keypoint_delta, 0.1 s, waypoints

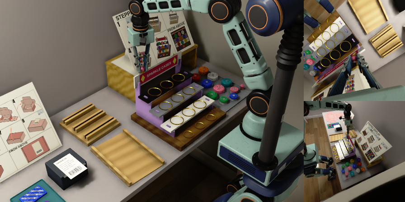R -50 933 1464, 1 100 0, -92 1 -38, 20. Base. Camera 1206, -1 61 79, 100 1 0

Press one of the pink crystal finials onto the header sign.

R500501500509501505488500497 B500500500
